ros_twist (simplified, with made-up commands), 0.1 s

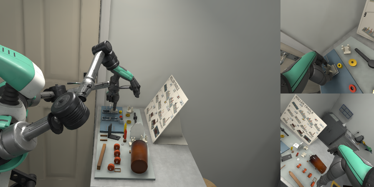R 539 -12 1194, 0 0 -100, 100 0 0, 96, tips 15 -12 123, 21 106 124, 4 106 125, -13 107 122, -28 104 102. L 604 442 924, -1 1 -100, -17 -98 -1, 14, tips 15 -27 124, 15 -66 125, 6 -45 62, -10 -42 56, -22 -41 51. Base. Camera 260 -1162 1648, 28 89 -35, 96 -26 10

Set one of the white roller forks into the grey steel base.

right_twist: {linear: {x: 0.000, y: 0.000, z: 0.000}, angular: {x: 0.00, y: 0.00, z: 0.00}}
right_gripper: {position: 0.096}
right_thumb: {thumb_x: 0.000, thumb_y: 0.000, thumb_z: 0.000}
right_index: {index_x: 0.000, index_y: 0.000, index_z: 0.000}
right_middle: {middle_x: 0.000, middle_y: 0.000, middle_z: 0.000}
right_ring: {ring_x: 0.000, ring_y: 0.000, ring_z: 0.000}
right_little: {little_x: 0.000, little_y: 0.000, little_z: 0.000}
left_twist: {linear: {x: -0.009, y: 0.000, z: -0.034}, angular: {x: 0.00, y: 0.00, z: 0.00}}
left_gripper: {position: 0.000}
left_thumb: {thumb_x: 0.000, thumb_y: 0.000, thumb_z: 0.000}
left_index: {index_x: 0.000, index_y: 0.000, index_z: 0.000}
left_middle: {middle_x: 0.000, middle_y: 0.000, middle_z: 0.000}
left_ring: {ring_x: 0.000, ring_y: 0.000, ring_z: 0.000}
left_little: {little_x: 0.000, little_y: 0.000, little_z: 0.000}
cmd_vel: {linear: {x: 0.000, y: 0.000}, angular: {z: 0.00}}
